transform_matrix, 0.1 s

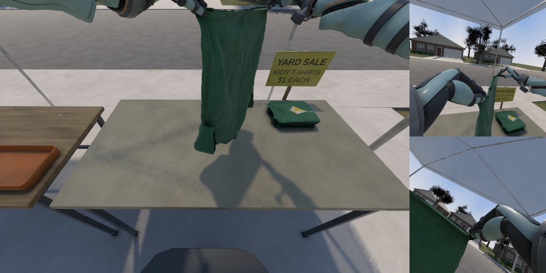R 731 -200 524, 73 46 -51, 52 11 85, 0, tips 11 37 104, 18 38 104, 3 38 105. L 490 8 543, 25 -84 -48, -95 -13 -28, 0, tips 11 -34 105, 18 -40 105, 3 -42 106. Base. Head 0 41. Camera 133 -1 586, 67 0 -74, 0 -100 0
right matrix: -0.446 0.523 0.727 0.731 0.880 0.109 0.462 -0.200 0.162 0.845 -0.509 0.524; gripper: 0.000; thumb: 0.011 0.037 0.104; index: 0.018 0.038 0.104; middle: 0.003 0.038 0.105
left matrix: -0.172 -0.952 0.254 0.490 -0.526 -0.130 -0.841 0.008 0.833 -0.278 -0.478 0.543; gripper: 0.000; thumb: 0.011 -0.034 0.105; index: 0.018 -0.040 0.105; middle: 0.003 -0.042 0.106
base: 0.000 0.000 0.000
head: -0.001 0.722

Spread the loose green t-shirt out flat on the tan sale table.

right matrix: -0.462 0.522 0.717 0.736 0.881 0.178 0.438 -0.195 0.101 0.834 -0.542 0.530; thumb: 0.019 0.072 0.081; index: 0.013 0.014 0.088; middle: 0.005 0.025 0.097
left matrix: -0.181 -0.959 0.220 0.486 -0.487 -0.106 -0.867 0.000 0.854 -0.264 -0.448 0.542; thumb: 0.019 -0.072 0.081; index: 0.014 -0.017 0.090; middle: 0.004 -0.027 0.097
